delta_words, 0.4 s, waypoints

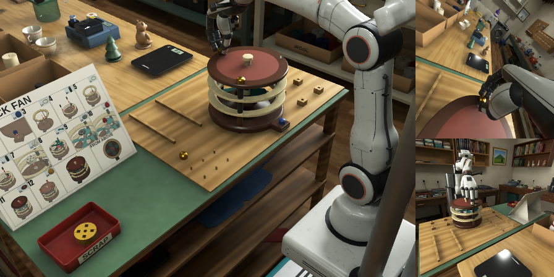R 24 668 1322, 0 100 1, -48 -1 88, 15, tips 22 50 175, 33 86 177, 8 86 177, -14 58 81, -31 58 74. Base. Camera 883, -2 62 78, 100 3 0

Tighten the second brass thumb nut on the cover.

R left 1 away 1 cw 11 close 14t502522492i498491497m500490496r500502499l500501499 B500500500
